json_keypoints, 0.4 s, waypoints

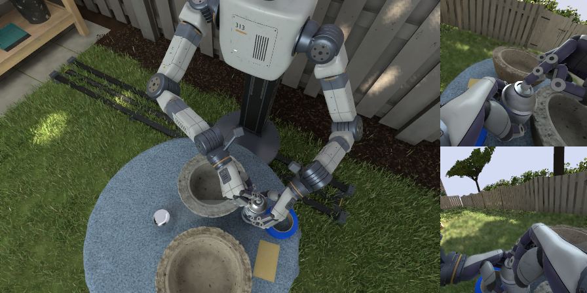R 567 244 192, -11 79 -61, 87 37 32, 0, tips 21 44 80, 18 47 124, 6 43 74, -10 40 66, -22 38 60. L 570 246 102, 24 -76 -60, -95 -30 0, 57, tips 15 -10 124, 21 -81 125, 3 -83 125, -13 -82 122, -28 -78 109. Base. Camera 823 250 898, -44 -23 -87, -48 88 1
{"right": {"points": [580.6, 149.2, 265.0, 558.6, 240.1, 189.2, 576.1, 247.4, 195.6], "thumb": [20.9, 44.2, 80.1], "index": [17.9, 46.8, 124.3], "middle": [6.2, 43.5, 74.4], "ring": [-10.1, 40.0, 66.0], "little": [-22.4, 38.4, 59.6]}, "left": {"points": [540.8, 336.8, 174.6, 533.3, 233.9, 102.3, 606.3, 257.2, 102.1], "thumb": [14.6, -10.1, 124.3], "index": [20.6, -80.8, 125.3], "middle": [3.2, -82.8, 125.5], "ring": [-12.6, -81.7, 121.5], "little": [-27.6, -77.8, 108.9]}, "base": [0.0, 0.0, 0.000]}

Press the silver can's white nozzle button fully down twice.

{"right": {"points": [581.6, 150.2, 249.1, 559.4, 240.3, 172.3, 576.9, 247.7, 178.5], "thumb": [20.9, 44.4, 80.0], "index": [17.0, 48.8, 125.3], "middle": [6.3, 43.0, 74.7], "ring": [-10.1, 40.0, 65.9], "little": [-22.4, 38.4, 59.5]}, "left": {"points": [541.0, 336.7, 174.9, 540.8, 236.1, 102.7, 599.6, 254.9, 102.6], "thumb": [15.4, -54.9, 111.3], "index": [20.0, -59.2, 121.4], "middle": [4.2, -61.7, 119.7], "ring": [-12.3, -75.4, 121.3], "little": [-27.5, -77.7, 108.9]}, "base": [0.0, -0.1, 0.000]}
